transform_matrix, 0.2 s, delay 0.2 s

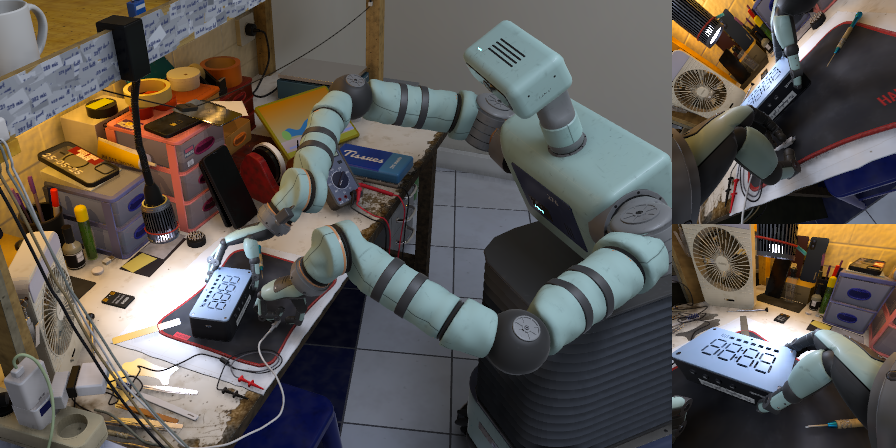R 789 -70 33, 37 47 -80, 79 -61 0, 67, tips 10 -1 105, 20 81 107, 4 76 105. L 740 48 12, 3 -2 -100, -86 52 -3, 6, tips 15 -26 90, 15 -53 92, 6 -37 62. Camera 959 904 780, -30 -78 -55, -93 36 -2
right matrix: 0.488 0.789 0.374 0.789 0.630 -0.615 0.475 -0.070 0.605 0.004 -0.797 0.033; gripper: 0.067; thumb: 0.010 -0.001 0.105; index: 0.020 0.081 0.107; middle: 0.004 0.076 0.105
left matrix: -0.517 -0.855 0.029 0.740 -0.856 0.517 -0.018 0.048 0.000 -0.034 -0.999 0.012; gripper: 0.006; thumb: 0.015 -0.026 0.090; index: 0.015 -0.053 0.092; middle: 0.006 -0.037 0.062

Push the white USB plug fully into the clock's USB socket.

right matrix: 0.489 0.789 0.372 0.790 0.632 -0.615 0.471 -0.070 0.601 0.005 -0.800 0.026; gripper: 0.052; thumb: 0.010 0.045 0.100; index: 0.017 0.052 0.107; middle: 0.004 0.065 0.104
left matrix: -0.517 -0.855 0.027 0.756 -0.856 0.517 -0.017 0.051 0.001 -0.032 -0.999 0.008; index: 0.015 -0.052 0.091; middle: 0.006 -0.037 0.061
